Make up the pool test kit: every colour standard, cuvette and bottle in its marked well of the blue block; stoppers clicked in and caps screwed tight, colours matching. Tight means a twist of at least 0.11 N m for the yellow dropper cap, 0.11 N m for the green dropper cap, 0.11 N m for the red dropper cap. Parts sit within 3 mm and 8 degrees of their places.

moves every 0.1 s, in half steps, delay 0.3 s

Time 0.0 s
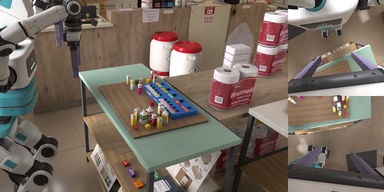C527 R431619541500600500514500401128e369581510 L391616632500600500486500599128e351571692

hold
R500496500 L500496500
R500486500e500486500 L500486500e500486500
R500472500e501470498 L500472500e500470500
R500460500e500460500 L500462500e500460500
R500452500e501458504 L500452500e501458498
R500450500e501456504 L500448500e501458496
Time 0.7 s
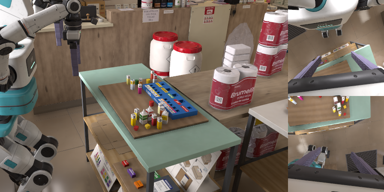C527 R431616541500600500514500401128e369579511 L391613632500600500486500599128e351570692

R500456500e501458503 L500456500e500458500
R500458500e499458502 L500458500e500460500
R500462500e500460500 L500462500e499460502
R500460500e500460500 L500462500e500460500
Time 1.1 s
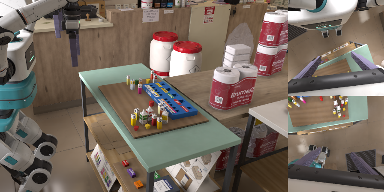C527 R431605541500600500514500401128e370570511 L391603632500600500486500599128e352561691

R500462500e501460498 L500460500e500460500
R500462500e501460498 L500460500e500460500
R500460500e500460500 L500460500e500460500
R500460500e500460500 L500462500e500460500
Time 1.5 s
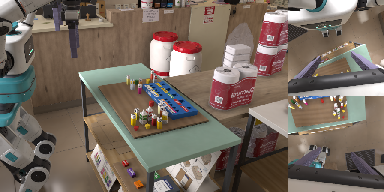C527 R431596541500600500514500401128e370561511 L391594632500600500486500599128e352552691

R500464500e499460497 L500464500e499460502
R500472500e498464493 L500472500e501460504
R500484500e498478493 L500484500e501474504
hold
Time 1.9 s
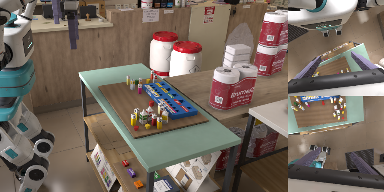C527 R431588541500600500514500401128e370552511 L391585632500600500486500599128e351542691

hold
hold
hold
hold
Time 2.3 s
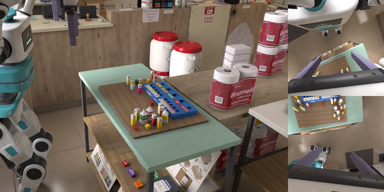C527 R431585541500600500514500401128e369547510 L391582632500600500486500599128e352537692

B500500495
B500500486
B500500476
R499500497 B500500467
R499500497 L501500498 B500500459
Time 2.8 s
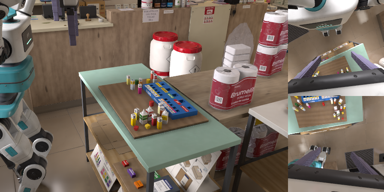C527 R431585541500600500514500401128e369547510 L391582632500600500486500599128e352537692

B500500451
B500500443
R499500497 B500500437
B501500432
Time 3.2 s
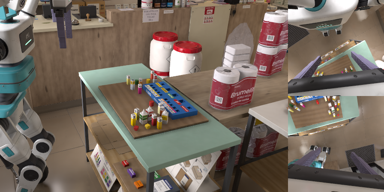C527 R424585530500600500504500400128e359547505 L393582624500600500496500600128e360537688

B501500428
B500500424
L498500499 B500500422
B500500421
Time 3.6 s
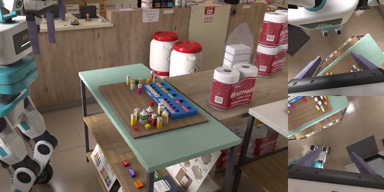C527 R406585511500600500485500401128e338547499 L394582609500600500515500599128e374537679

B500500422
B500500423
B501500426
B501500430
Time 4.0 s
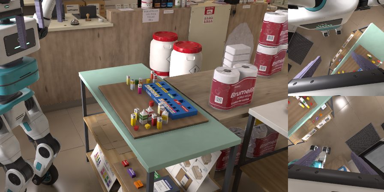C527 R381585493500600500461500408128e312547497 L392582591500600500538500592128e390537663

B500500435
B500500441
B500500448
B500500456
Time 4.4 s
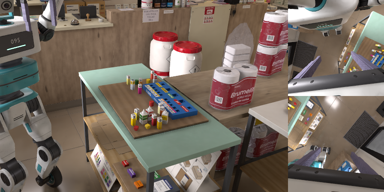C527 R352585481500600500441500419128e286547502 L386582574500600500558500581128e400537645

R502500501 B500500465
B500500474
R502500501 L502500501 B500500483
R504500501 B500500492
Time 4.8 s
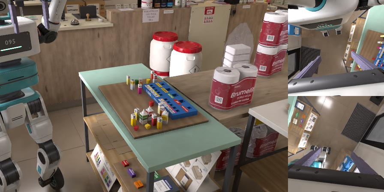C527 R331585477500600500429500430128e269547509 L380582564500600500571500570128e405537631

L502500501 B504500500
B513500507
L503500499 B524500514
B534501519
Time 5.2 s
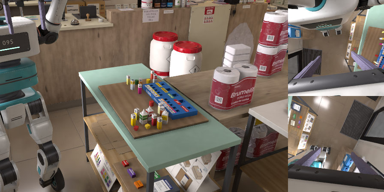C527 R324585477500600500425500434128e264547512 L377582560500600500575500566128e406537626

B543501523
R503500499 B551501527
B557501531
B561502534
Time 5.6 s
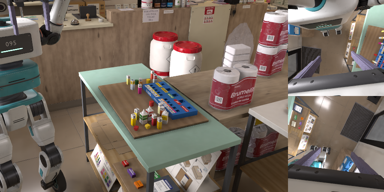C527 R335585470500600500427500431128e274547503 L385582556500600500572500569128e412537623

B564502536
R502500501 B565502536
B564502535
B562502534
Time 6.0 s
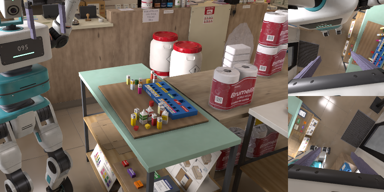C527 R365585455500600500434500425128e302547481 L407582544500600500566500576128e428537614

B558502532
B552502529
B545502525
B536501520
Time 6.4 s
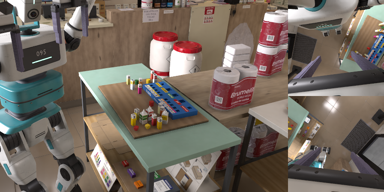C527 R403585440500600500443500418128e336547459 L434582534500600500557500582128e446537605

B527500515
R496498501 B517500510
hold
hold
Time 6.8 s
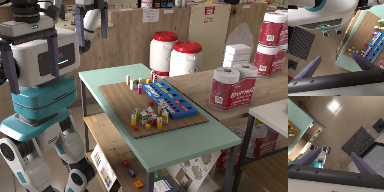C527 R430585433500600500450500414128e362547447 L455582529500600500550500587128e461537600

R495498502
hold
hold
hold
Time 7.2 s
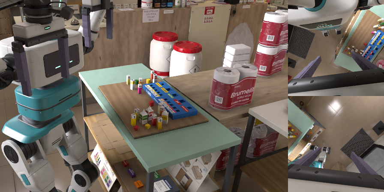C527 R436585431500600500451500413128e368547444 L458582528500600500549500587128e464537600

hold
hold
hold
L522518515500494500460
L545538529500486500460
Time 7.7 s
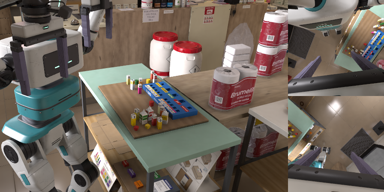C527 R435585431500600500451500413128e367547444 L458582528500600500549500587128e464537600

L567556544500476500460e530522553
L577566552500468500460e529526562
L581572553500466500460e531530562
L579578552500466500460e531532556
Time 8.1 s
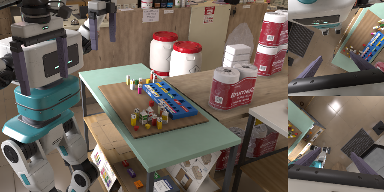C527 R435585431500600500451500413128e368547444 L465588532500600500542500591107e467539604

L567590544501464498475e540546547
L553602534501464498500
L542612526500464500500
L529616519500466500500
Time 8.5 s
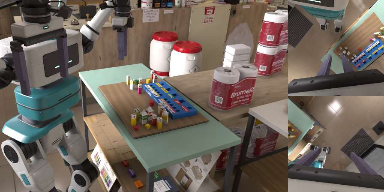C527 R435585431500600500451500413128e367547444 L482605544500600499517501599032e473545617

L522618516501466498500e536546511
L517620511501464498500e535544504
L512622507500464500500e537550499
L509622505500466500500e544564497
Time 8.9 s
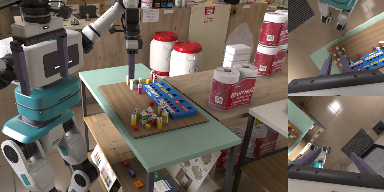C527 R435585431500600500451500413128e368547444 L491631549500600500489500599032e482556623

L507618505498466499500e541566494
L503608503498468499500e536568494
L501586503501480498500e528554493
L502562501501490498500e516532491
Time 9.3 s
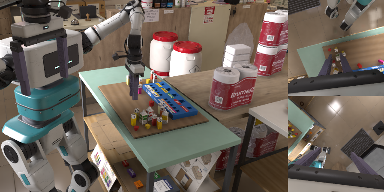C527 R435585431500600500451500413128e368547444 L493658551499600500463499593032e491568623

L501532498498496499500e506512496
L500508500e500502500
Le499500502
hold
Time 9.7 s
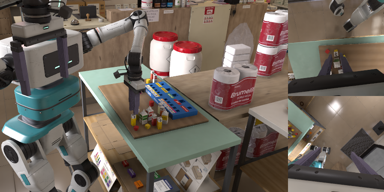C527 R436585431500600500451500413128e368547444 L494674551500600501451499587032e497579621

L500504500
L500532500e511532500
L497556501e515544493
L499548502e510530489
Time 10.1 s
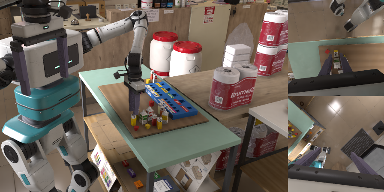C527 R435585431500600500451500413128e368547444 L494676551500600500450500587032e497580621

L500522500500500500478e505512493
L500506500e501502498
L500502500e500502500
hold
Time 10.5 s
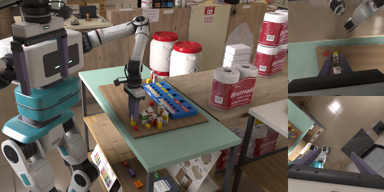C527 R436585431500600500451500413128e368547444 L493685551500600500450500587032e500586620

hold
hold
L500496500500500500492
L499472502
L502442505
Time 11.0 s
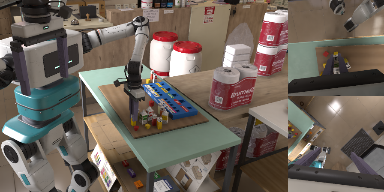C527 R435585431500600500451500413128e368547444 L493685551500600500450500587017e500587619

L508416518500502500500
L514404533500504500500
L526416558500504500500
L536442583502504501500e458504587
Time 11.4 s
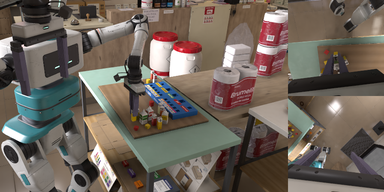C527 R436585431500600500451500413128e368547444 L494679552500600500450500587017e498584622

L543476599502504501500
L546502606503504499500
L548514609503504499500
L548518609504504499500
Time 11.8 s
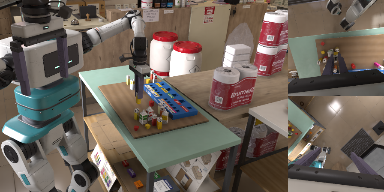C527 R435585431500600500451500413128e368547444 L499661564500600499453501588017e490582639

L547520611504504499500
L547520611502504501500
L549520610502504501500
L549522610
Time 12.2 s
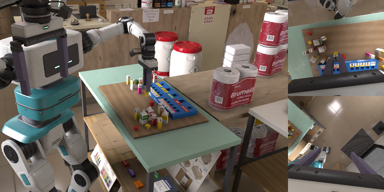C527 R435585431500600500451500413128e368547444 L510663590500600499456501590017e479595657

L548524609503504499500
L545526604
L536534588504502499500
L527540565504502499500
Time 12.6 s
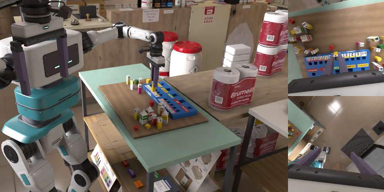C527 R436585431500600500451500413128e367547444 L521667614499600499459501591017e469605666

L517534536
L507524511
L499512502501500498500
hold
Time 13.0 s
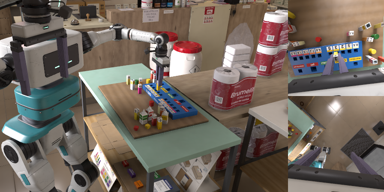C527 R436585431500600500451500413128e367547444 L528674630499600500460500592017e464609669

L500500500
hold
hold
L502504501
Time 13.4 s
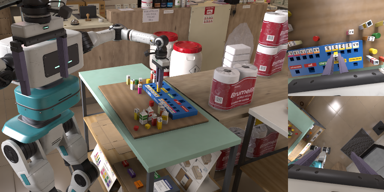C527 R435585431500600500451500413128e368547444 L528677631500600500461500592017e463609669

L503510499
L503518499
L500524500
L500524500
L500522500
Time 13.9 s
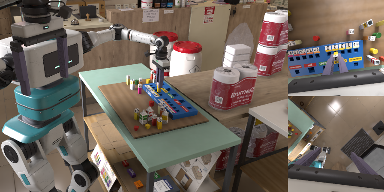C527 R435585431500600500451500413128e368547444 L529678631500600500461500592017e464609669

L500512500
hold
hold
L500502500500502500515
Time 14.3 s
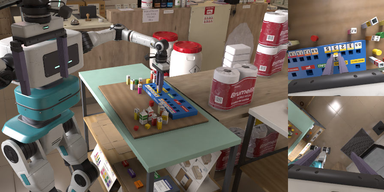C527 R435585431500600500451500413128e368547444 L529683631500600500461500592017e464609668

hold
L500502500500500500500
hold
hold
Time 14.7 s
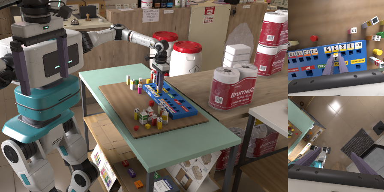C527 R435585431500600500451500413128e368547444 L529683631500600500461500592017e464609668

hold
L500496500
L500474500
L498450499
L488434504500502500500
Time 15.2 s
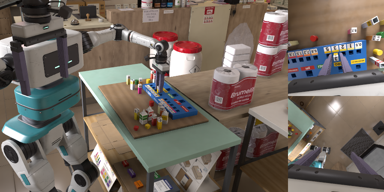C527 R435585431500600500451500413128e368547444 L529683631500600500461500592032e464609668

L471434509500504500500
L440468519500506500500
L413508528499510502500e425556524
L406526530499510502500e413556522
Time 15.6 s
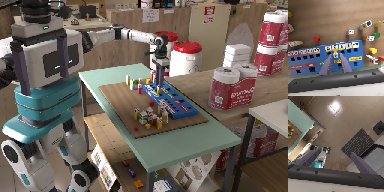C527 R436585431500600500451500413128e368547444 L528674631500600500462500592032e463609669

L417528523499510502500e417528519
L434522518501506503500e433502514
L452514514e452490510
L476508508
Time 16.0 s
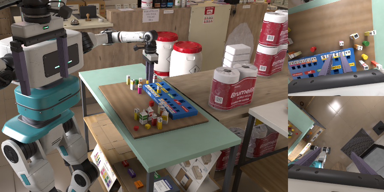C527 R435585432500600500451500413128e368547444 L511672636501600499467501595032e447619674

hold
hold
hold
L498532499
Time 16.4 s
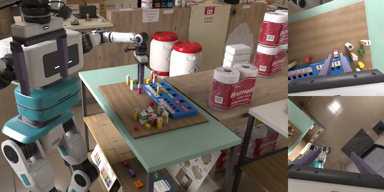C527 R435585431500600500451500413128e368547444 L501675639500600500470500595032e436619676

L497560501
L499550502
L500524500501502498478e496506499
L500508500
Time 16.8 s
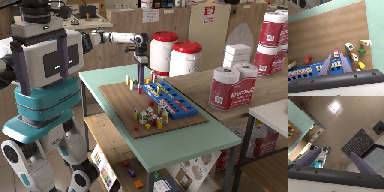C527 R435585431500600500451500413128e368547444 L501678639500600500470500595032e436619676

L500502500500500500500
hold
hold
hold
